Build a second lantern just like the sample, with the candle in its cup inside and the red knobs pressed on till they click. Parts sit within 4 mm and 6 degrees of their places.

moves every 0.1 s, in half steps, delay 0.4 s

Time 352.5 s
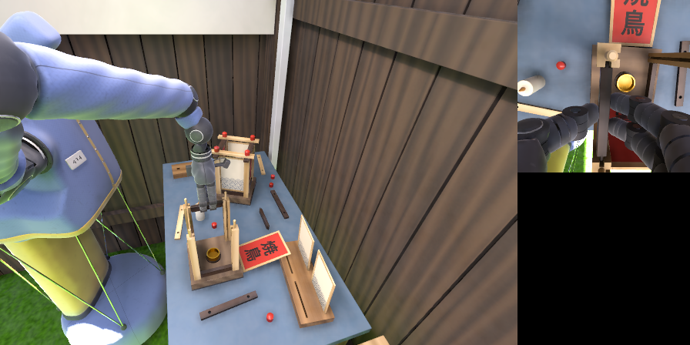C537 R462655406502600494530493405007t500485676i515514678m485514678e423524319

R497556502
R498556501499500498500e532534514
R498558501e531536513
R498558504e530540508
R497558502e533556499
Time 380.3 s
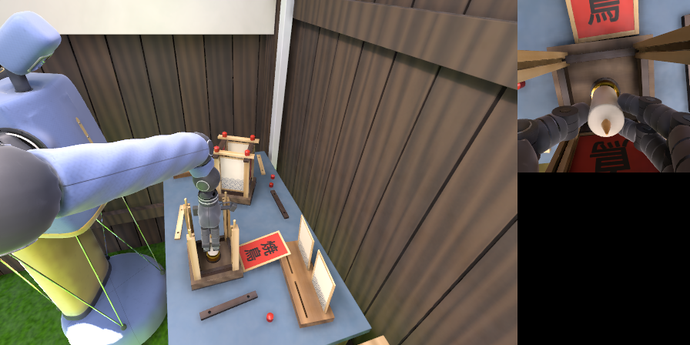C537 R467681391500600500512500401028t500474676i515524678m485525678e429550300

R498502501
R499504503
R499504503
R497506502
R497506502
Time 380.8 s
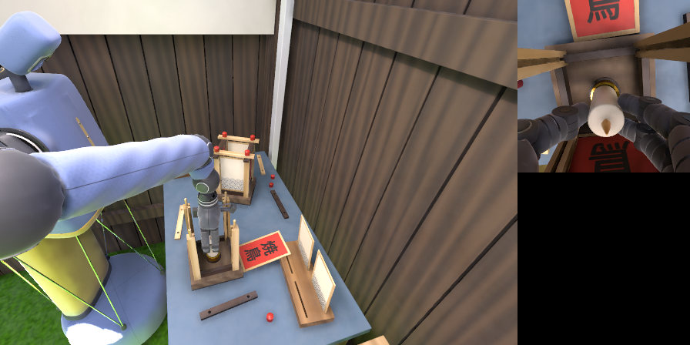C537 R466682391500600500512500401028t500474676i515524678m485525678e429551300

R497506502
R498506501
R498508501
R499508503
R498506504
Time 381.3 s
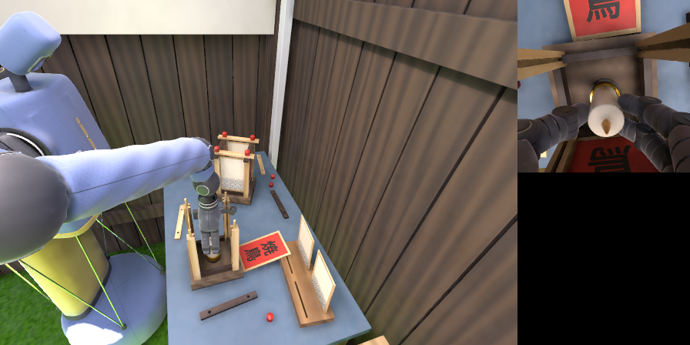C537 R467684391500600500512500401028t500474676i515524678m485525678e430552300

hold
hold
hold
hold
hold
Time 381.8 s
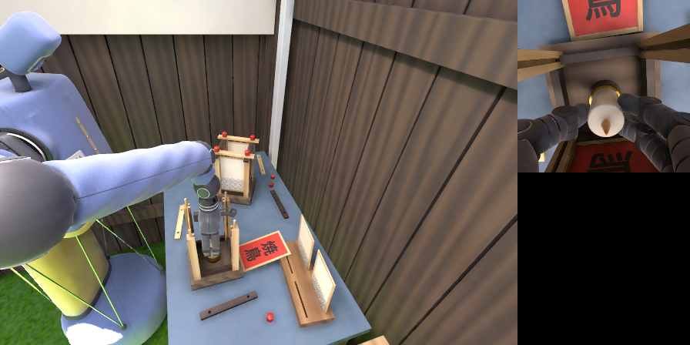C537 R467687391500600500512500401028t500474676i515524678m485525678e431554300

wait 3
Rt500505499i500496499m500496499
Rt500499500i500499500m500499500
Rt500499500i500502500m500502500
R498498501t500498500i500503500m500503500
Rt500497500i500504500m500504500
Rt500494500i500507500m500506500
hold
Ri500504500
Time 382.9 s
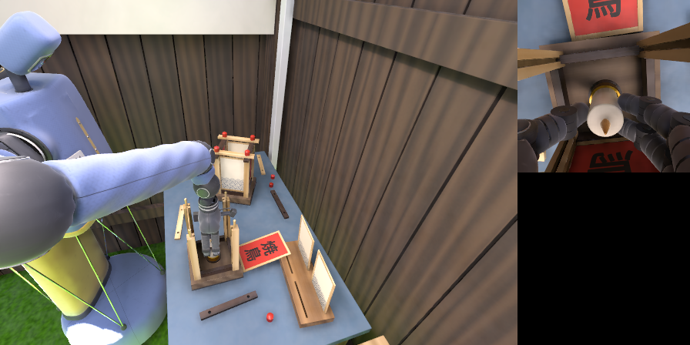C537 R466687391500600500512500401030t500472677i515525678m485526678e431554300

hold
hold
hold
hold
R498476501
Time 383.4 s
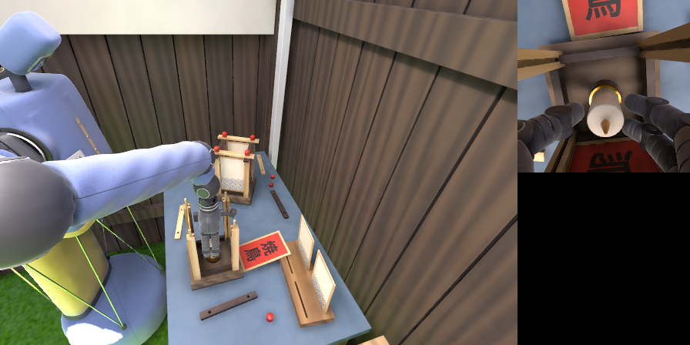C537 R467687391500600500512500401044t500466677i515533678m485533678e431554300

R498454501
R497428502
R497408502e467456494
R498394504e461446496
R498392504e461448496
R499392503e462452497
R504394502498502501500e462454502
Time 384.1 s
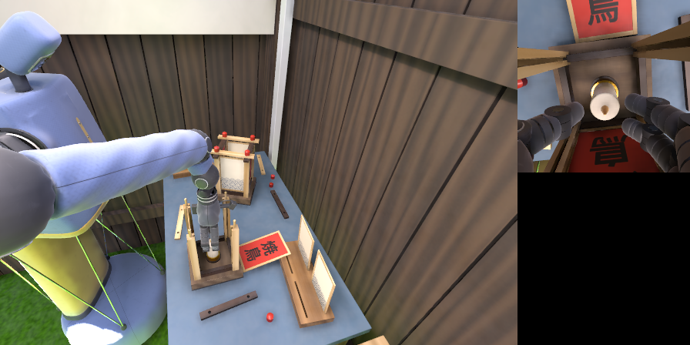C537 R466676391500600500512500401044t500466677i515533678m485533678e428550299

R518400502498510501500e472460509
R537408504498520501500e485462520
R555430506498528501500e492450537
R565454506498534501500e502456545
R567470505500536500500e515478539
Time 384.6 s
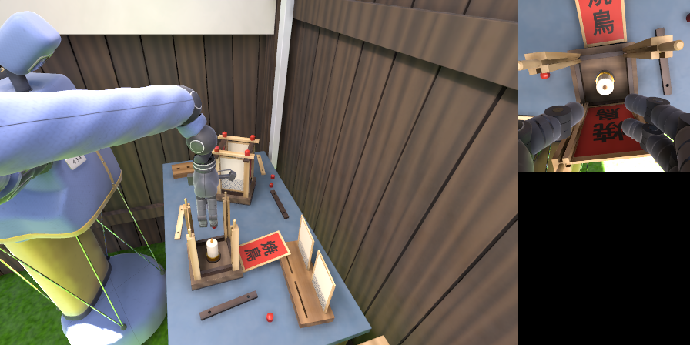C537 R467647391500600500510500401044t500466677i515533678m485533678e416535298

R566478503499538498500
R567486502499536498500
R566490503499536498500
R565496506499536498500
R565498506499536498500
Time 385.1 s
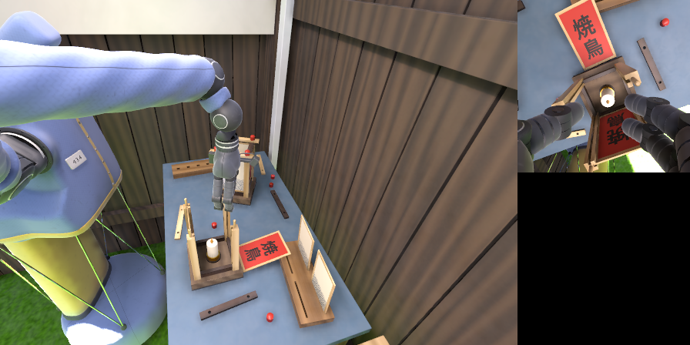C537 R484633392499600500481500402044t500466677i515533678m485533678e415524308

R567500505499536498500e535512536
R567502505499536498500
R566506503499536498500
R566512503499536498500e535510544
R566514503498536497500e530498554
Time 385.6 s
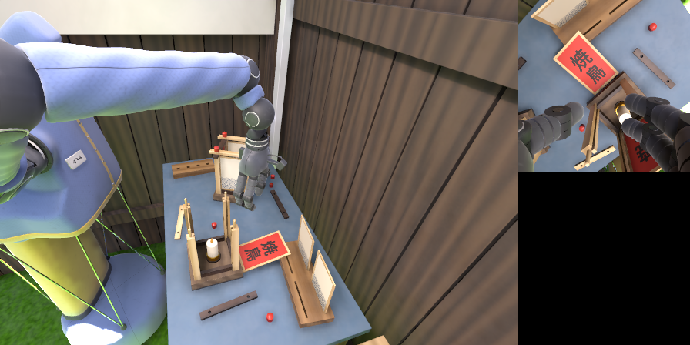C537 R503632392498600500449499414044t500466677i515533678m485533678e424526317

R565514506498536497500e534510549
R565518506499536498500e543528541
R566524503499536498500
R567530502499536498500
R567536505499536498500
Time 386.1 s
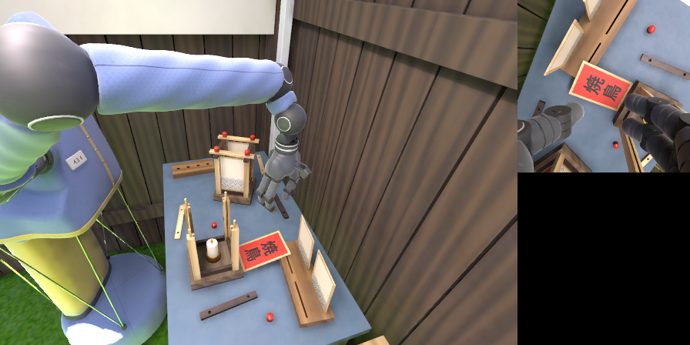C537 R522635393498600499422498437044t500466677i515533678m485533678e433528329

R562548505499534498500
R557558504499530498500
R538556503499522498500
R517546503499512496500
R504524502
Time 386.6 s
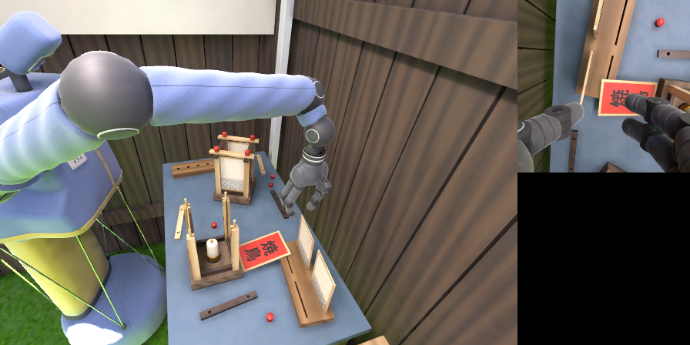C537 R541644394497600499406497467044t500466677i515533678m485533678e445537341

hold
hold
R497498502500500500500
R497500502t500505500i500495500m500495500
R496506501t500512500i500488500m500488500
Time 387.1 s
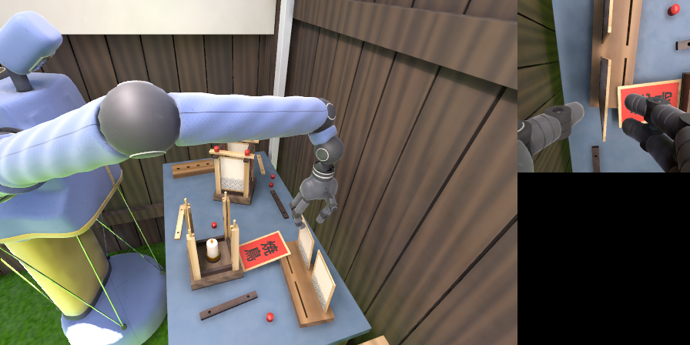C537 R548656394498600499402498481044t500466677i515533678m485533678e452548344

R493512500501500497500t500504499i500496499m500497499
R491514501t500502500i500497500m500497500
R492514503501500497500t500502500i500498500m500498500
R497516502t500507499i500494499m500494499
R497518502t500503500i500497500m500497500
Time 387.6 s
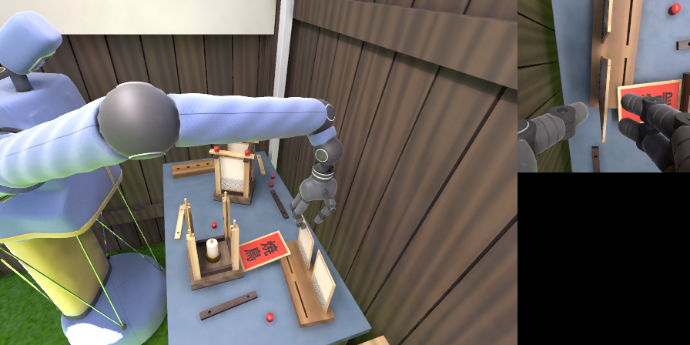C537 R548657394498600500402498481030t500473677i515526679m485526678e452548344

R497516502t500502499i500498499m500498499e507510507
R498516501t500505499i500495499m500495499e507512507
R498514501t500501500i500499500m500499500
R498514501t500504499i500496499m500497499
R498508501t500498501i500502501m500502501
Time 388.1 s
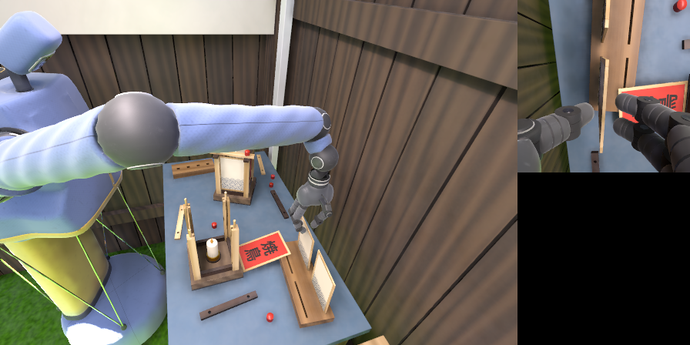C537 R547662394500600500402500481022t500477676i515522678m485522678e453551341

Ri500501501m500501501
hold
hold
Rt500504500i500496500m500496500
Ri500495500m500495500
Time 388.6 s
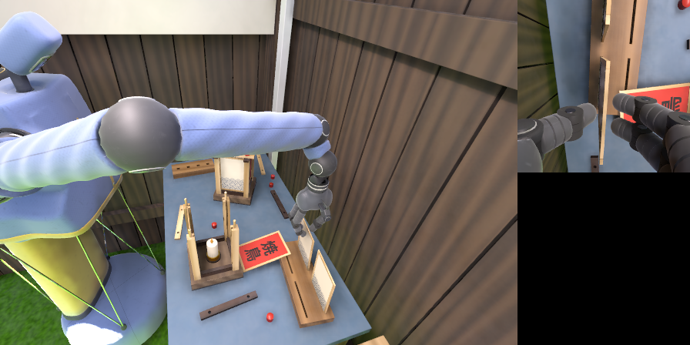C537 R547666394500600500402500481017t500480676i515520678m485520677e453552341

Rt500505500i500494500m500495500
Rt500504500i500494500m500495500
Rt500504500i500494500m500495500
Rt500504500i500494500m500495500
Rt500504500i500494500m500495500
Rt500504501m500495500
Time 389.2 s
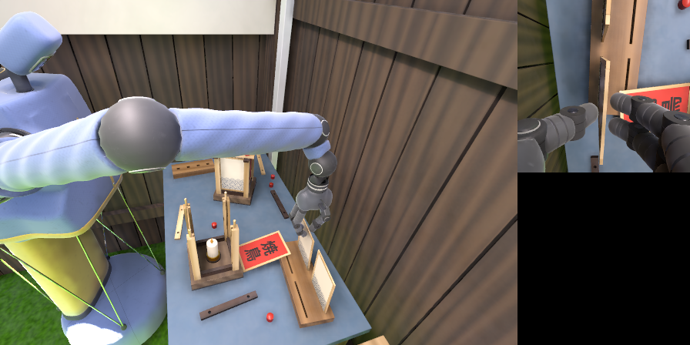C537 R547666394500600500402500481010t500483676i515516678m485516678e453552340

Rt500502499i500497499m500498499
Rt500506497i500494497m500496498
Rt500510494i500491495m500493496
Rt500511494m500492496
Rt500512495i500490496m500492497
hold
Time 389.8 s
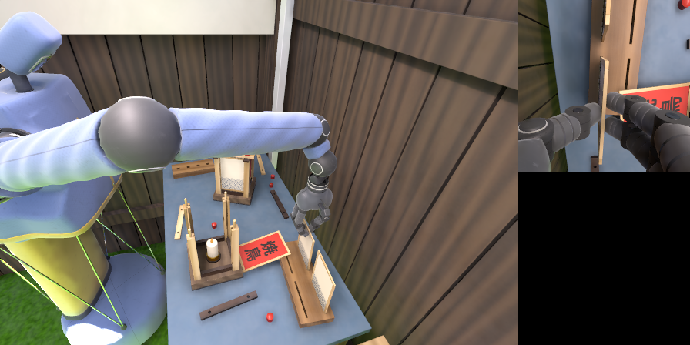C537 R547666394500600500402500481001t500487678i515510679m485510679e453552340

hold
R497480502
R497460502
R497444502
R495434503
R488418504498494501500
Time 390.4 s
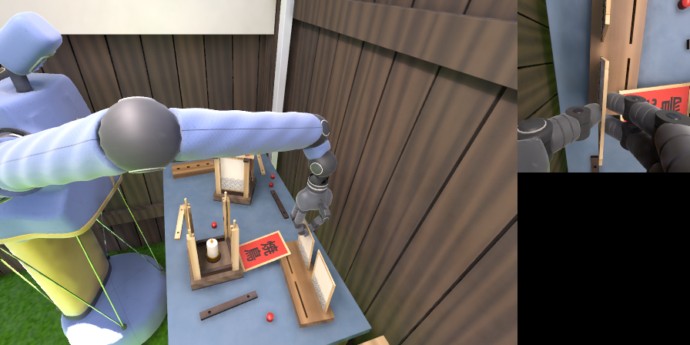C537 R547666394500600500402500481000t500488676i515509678m485509678e453552340

R482402505498488501500
R467396508500482500500e472442512
R455396509500476500500e464436508
R444402510499472503500e459436507
R438410512499468503500e450424515
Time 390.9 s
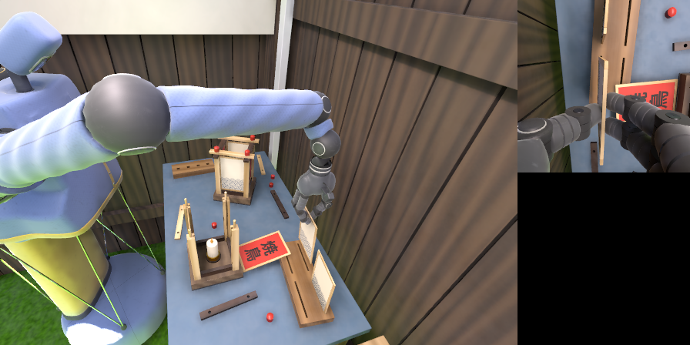C537 R546648394500600500403500478000t500488676i515509678m485510678e450544342

R435418511499464503500e446426513
R432424511498462504500
R430432512498462504500
R433440512499462503500
R433444512499462503500
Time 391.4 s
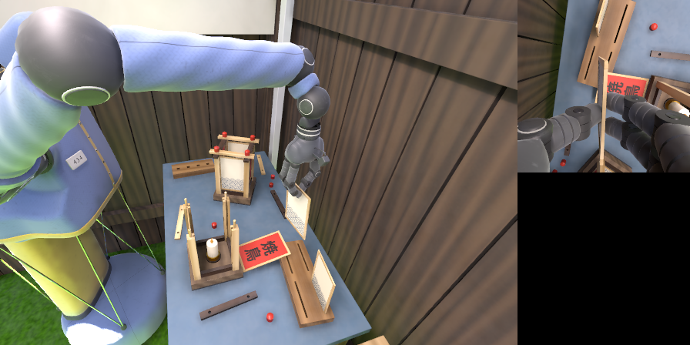C537 R530620396500600500413500451000t500488676i515509678m485510678e433520342

R431448514498462501500
R431452514498462501500
R430456512498462504500
R433460512498464504500e456464499
R434462514499464503500e453466496
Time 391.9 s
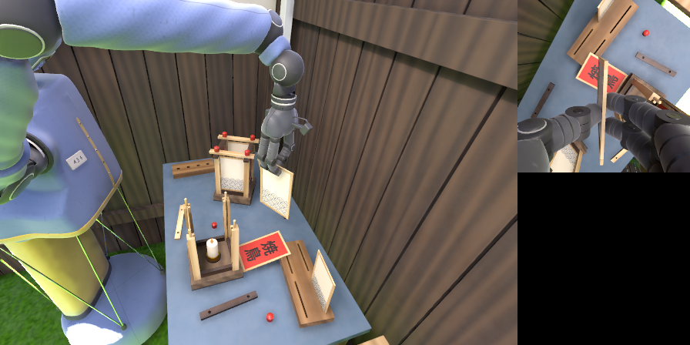C537 R514606398499600498434498425000t500488676i515509678m485510678e421510340

R431464514498462501500
R430468512498462501500
R431472514499464503500
R433476512499464503500
R433480512498462501500
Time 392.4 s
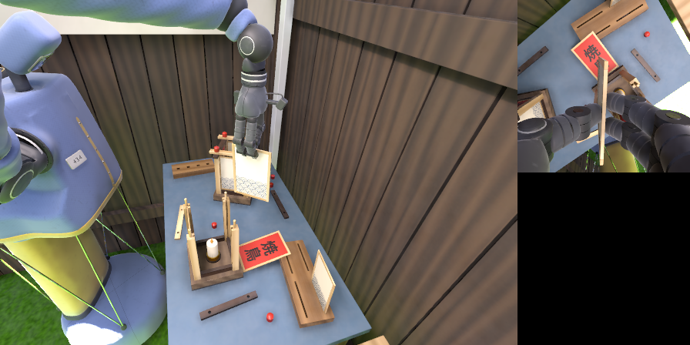C537 R496595401499600497464497407000t500488676i515509678m485510678e407499338

R431484514498462501500e467492481
R431490514498462501500e473498475
R433502512498464501500
R439520511498468501500
R448536509498474501500
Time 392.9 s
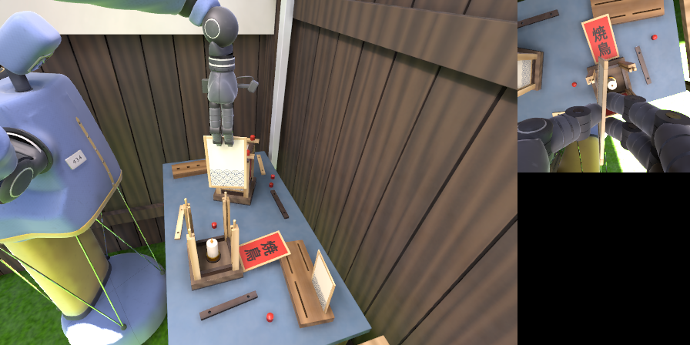C537 R478589404501600495499495400000t500488676i515509678m485510678e394493334

R470538506499484503500
R489530505
R498516504
hold
hold
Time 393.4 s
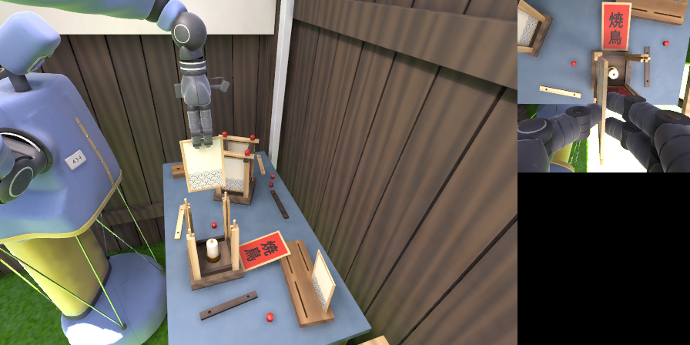C537 R462594406503600494528493404000t500488676i515509678m485510678e388493327

hold
hold
R498500501
R497502499500502500500
R496504498
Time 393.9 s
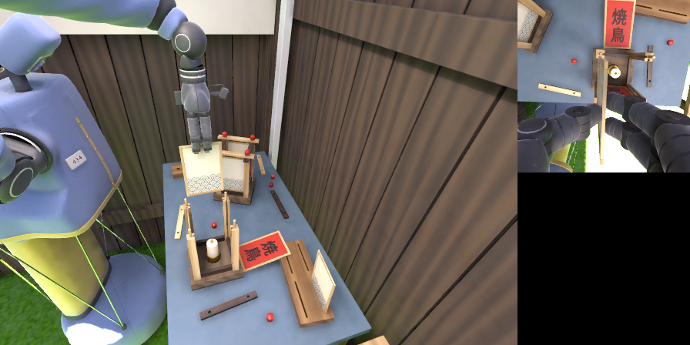C537 R462597406502600494529494405000t500488676i515509678m485510678e390495325

R497506499
R498506501
R497508502
R497508502
R497508502
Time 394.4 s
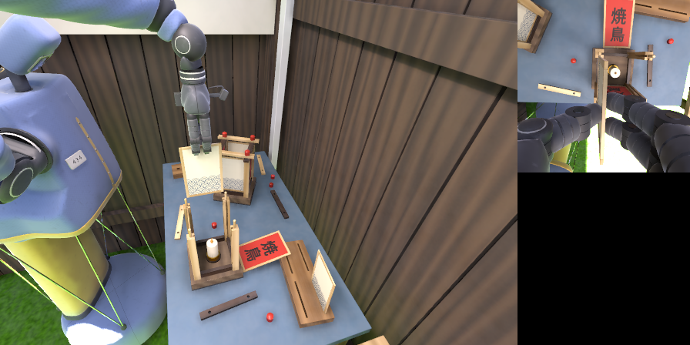C537 R462598405501600494528494404000t500488676i515509678m485510678e390495325

R497508502
R497508502e502502496
R497506502
R498506504
R499508503
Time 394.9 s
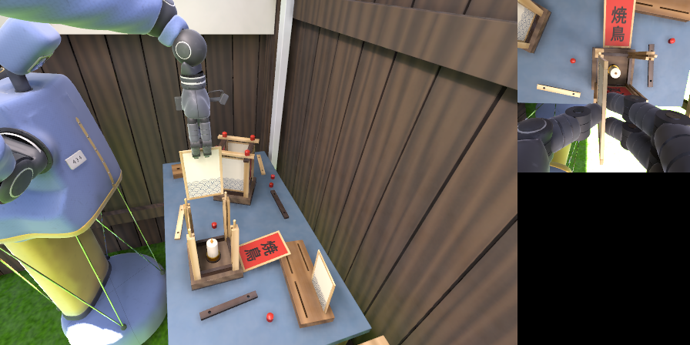C537 R462601405501600494528494404000t500488676i515509678m485510678e391496324

R498508501
R497508502
R497508502
hold
R498500504
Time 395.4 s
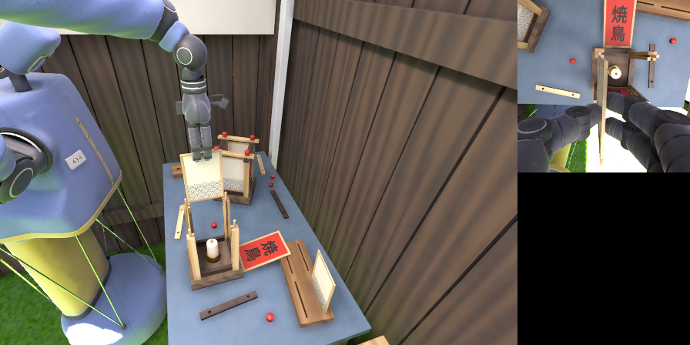C537 R462604405501600494528494404000t500488676i515509678m485510678e392497324

hold
R497498502
hold
R498500501
R499502503500502500500
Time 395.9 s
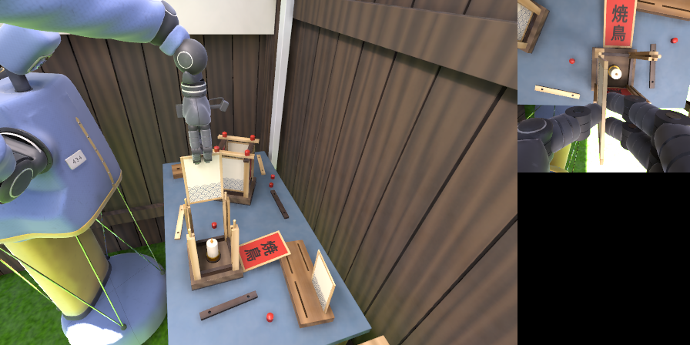C537 R462606405501600494528494404000t500488676i515509678m485510678e393498323

R499502503
R498502501
R497504502
R497504502
R497504502
R497504502
R498504504
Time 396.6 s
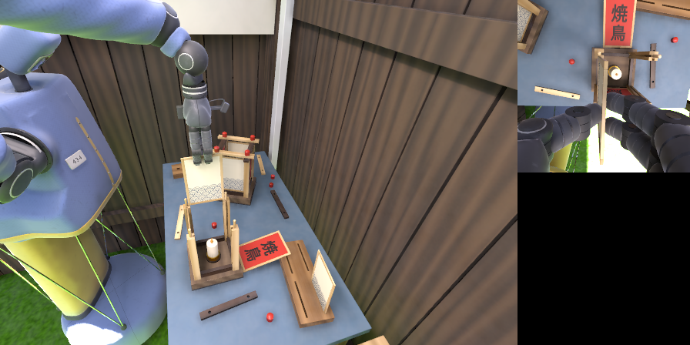C537 R462607405501600494527494404000t500488676i515509678m485510678e394498323

R498506504
hold
R498500501
hold
hold
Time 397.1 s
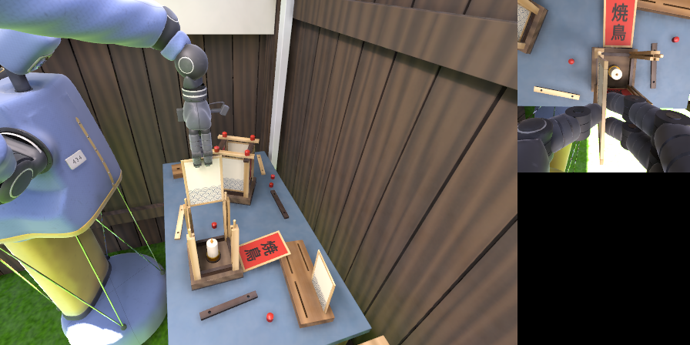C537 R462609405501600494527494404000t500488676i515509678m485510678e395499322

hold
R497512502
R498530504
R498546504e541538479
R498554504e551550475
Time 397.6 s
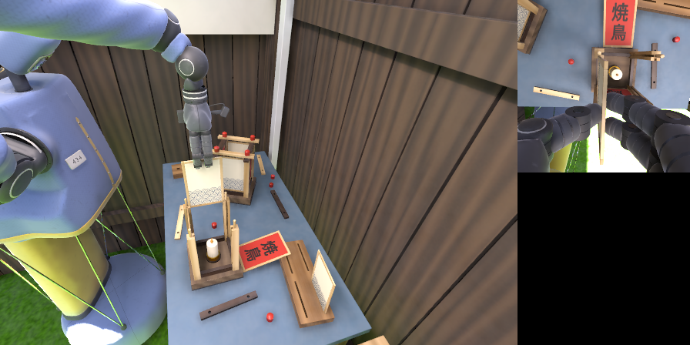C537 R462609405501600494527494404000t500488676i515509678m485510678e395499322

R498560504
R498558504
R496558505
R496558505
R497560502e531526496
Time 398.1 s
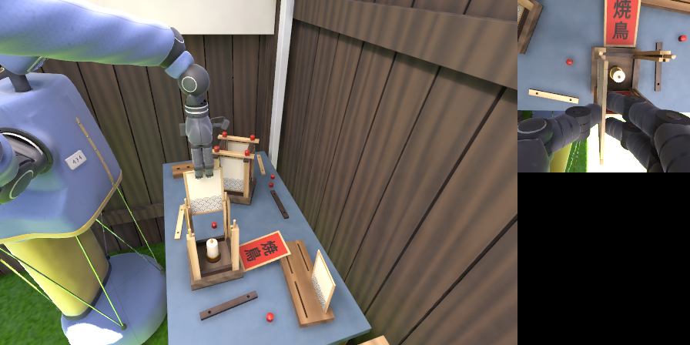C537 R462621405501600494527494404000t500488676i515509678m485510678e403506319

R498560501
R498558501
R497558502
R497550502
R497540502e519522499
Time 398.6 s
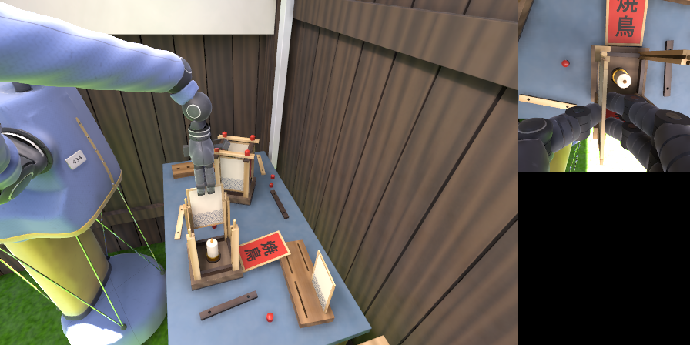C537 R462638405501600494527494404000t500488676i515509678m485510678e412513319

R497528502
R497518502
hold
hold
hold
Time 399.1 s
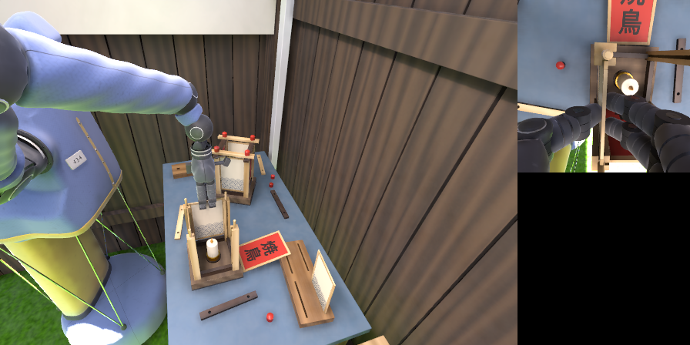C537 R462652405501600494527494404000t500488676i515509678m485510678e420520319

Rt500506497i500495498m500496498
Rt500500499i500499500m500499500
Rt500498500i500502500m500502500
Rt500498500i500503500m500503500
Rt500497500i500504500m500504500
Rt500493500i500509500m500508500
Rt500494500
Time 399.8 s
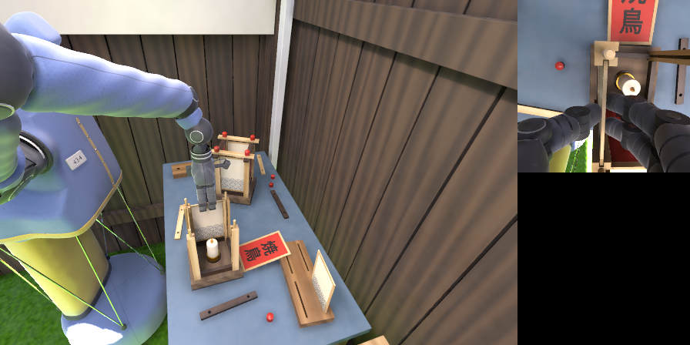C537 R462654406501600494527494404000t500487676i515509678m485510678e421521319

hold
hold
hold
hold
hold
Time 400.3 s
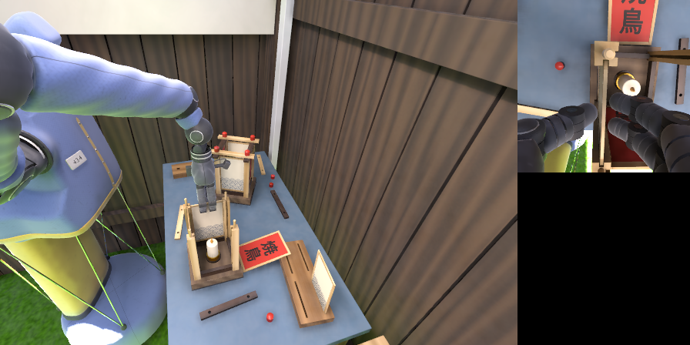C537 R462654406501600494528494404015t500480676i515517678m485517678e421521319

R498478501t500499500i500501500m500501500
R498454501499502498500
R496436501499508498500
R492434496500516500500e466474490
R493450490500526500500
R491470487500534500500
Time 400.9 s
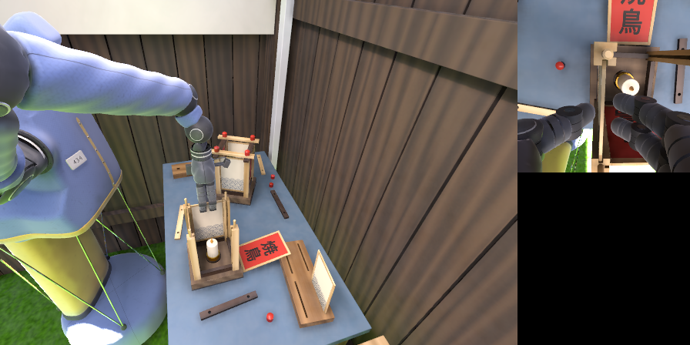C537 R462651405501600495527494404019t500478676i515520678m485520678e420521319

R490486485500538500500
R491490484500538500500
R490490485498536501500e491504484
R488490486498536501500e490504485
R488492486500538500500e491508480
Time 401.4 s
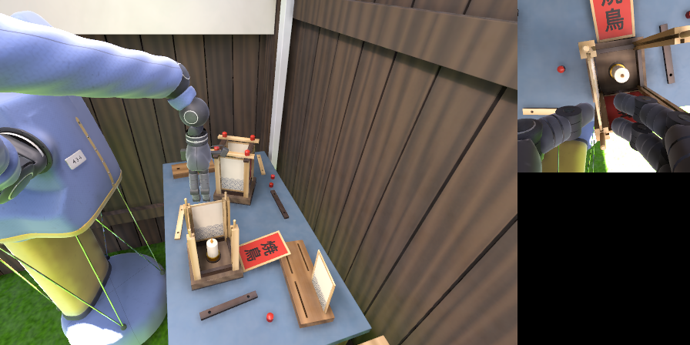C537 R460638403501600494505494400020t500478676i515520678m485520678e413516316

R490494485500538500500e492510479
R490496485500536500500e494510480
R490498485500536500500e492512479
R488498486500538500500
R488498486500538500500
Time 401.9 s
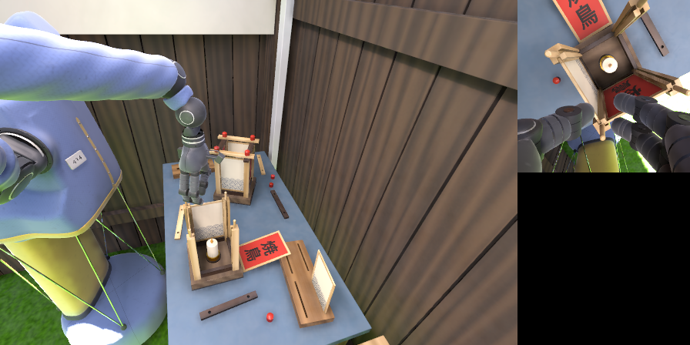C537 R458637398499600495470495405020t500478676i515520679m485520678e409517311

R490500485500536500500
R490500485498536501500
R488502486498538501500e492510481
R488504486500538500500e490512478
R490504485500536500500
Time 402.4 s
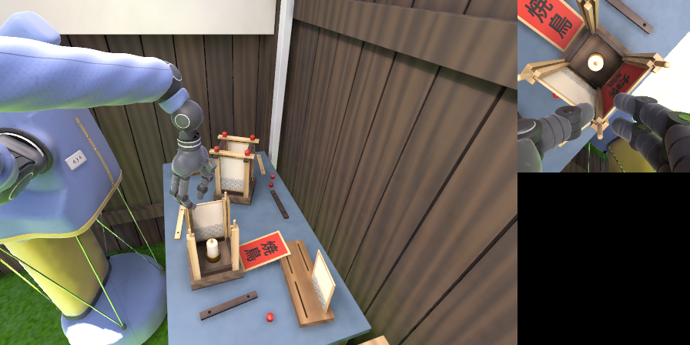C537 R456637393497600496439495421020t500478676i515520678m485520678e407519305

R490506485500536500500
R490510485499536498500
R491514487499534498500
R490518490500526500500
R494520495500518500500e501514487
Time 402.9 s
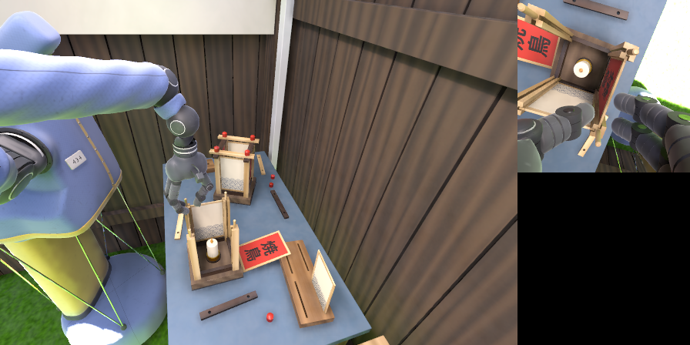C537 R453638389496600497415495448020t500478676i515520679m485520678e405522300

R496512498
hold
R497496502500500500500
hold
R499500503
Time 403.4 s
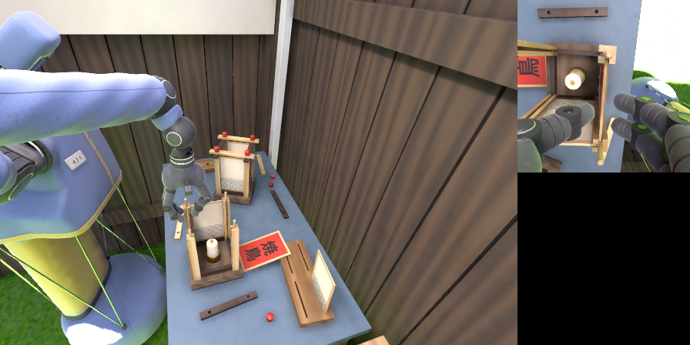C537 R452643385495600498405495470020t500478676i515520679m485520678e405527295

R499512503
R498524504498502501500
R498532504
R498534504500500500500
R497528502
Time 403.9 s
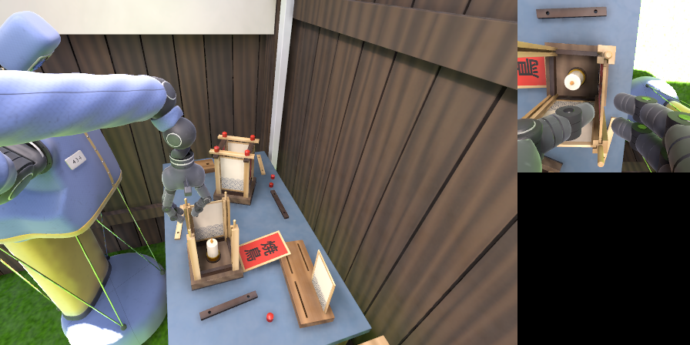C537 R452644385495600498405495470020t500478676i515520678m485520678e405527295

R496518501
R497506502
R498500501
hold
hold
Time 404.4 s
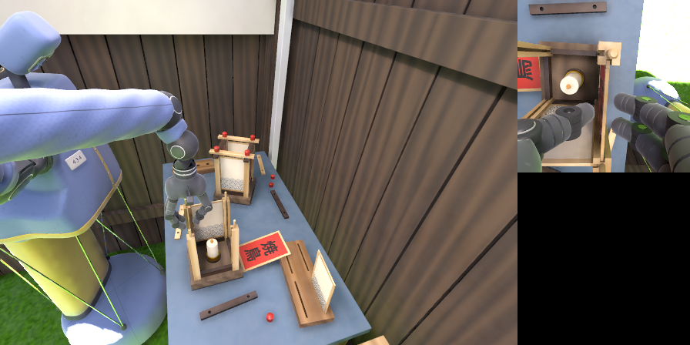C537 R452652386495600498404494471020t500478676i515520679m485520678e409531295

Rt500504501i500495500m500496500
Ri500494500m500495500
Rt500505500i500494500m500495500
Rt500506500i500494500m500495500
Rt500506500i500494500m500495500
Rt500506500i500494500m500495500
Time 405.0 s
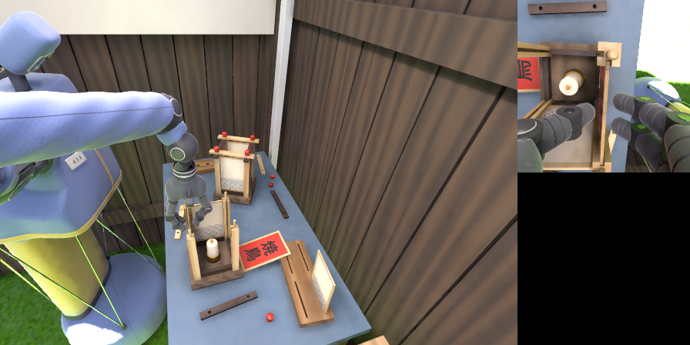C537 R452653386495600498404494471016t500480677i515518679m485519678e410532295

Rt500506500i500494500m500495500
Rt500502499i500498499m500498500
Rt500505497i500495497m500496498
Rt500510495i500492496m500493497
Rt500513494i500490495m500491496
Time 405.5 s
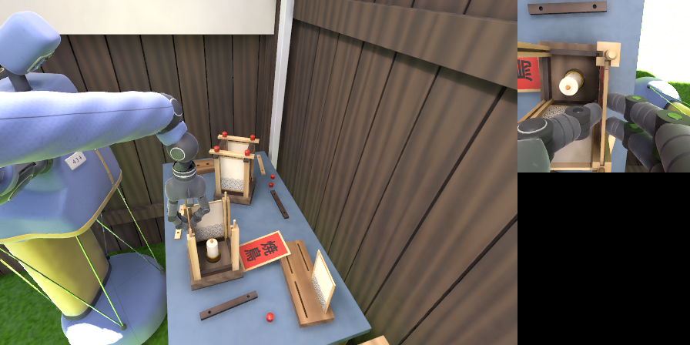C537 R452653386495600498404494471001t500487677i515511679m485512678e410532295

Ri500490496m500492496
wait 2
R498480504e489492498
R498460504e481484496
R497444502e475480495
R497434502e472476498
R498416504e464468501
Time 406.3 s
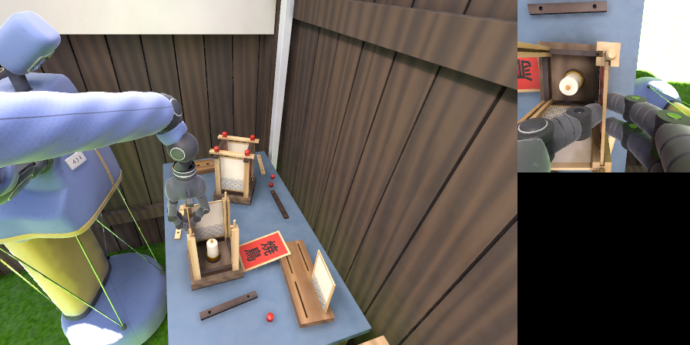C537 R452653386495600498404494471000t500489676i515510678m485510678e410532295

R498398504e459462504
R498388504e456458506
R498386504e456456514
R498388504e458456517
R498386504e459454521
